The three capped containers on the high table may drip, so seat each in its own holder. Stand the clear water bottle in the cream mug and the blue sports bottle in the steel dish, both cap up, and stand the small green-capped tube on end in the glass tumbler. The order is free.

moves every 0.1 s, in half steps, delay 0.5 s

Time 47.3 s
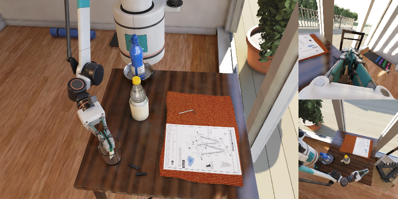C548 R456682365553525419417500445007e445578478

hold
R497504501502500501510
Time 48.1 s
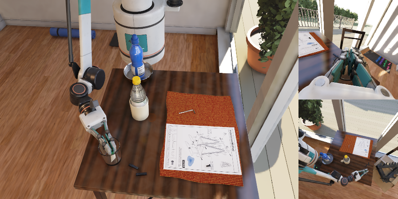C548 R457687365554525419417500445007e444582476

R497452509
R493434515500500500540
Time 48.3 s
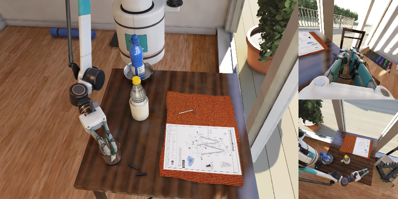C548 R456688365554526420417500445013e444583476

R486424523500500500540
R481422534500500500540
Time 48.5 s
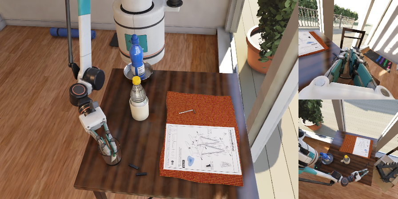C548 R456687365554526420417500445013e444582476

R476434541498500499540
R474450542498500499540
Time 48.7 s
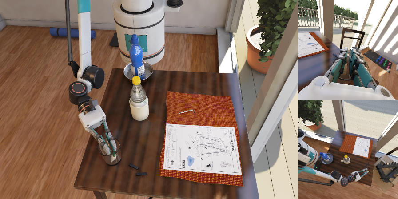C548 R456685365554526420417500445013e444580477

R479468533498500499537
R486480523
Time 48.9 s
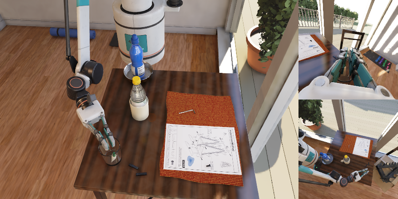C548 R456678366553526420417500445013e445573480

R492490512
R499496504
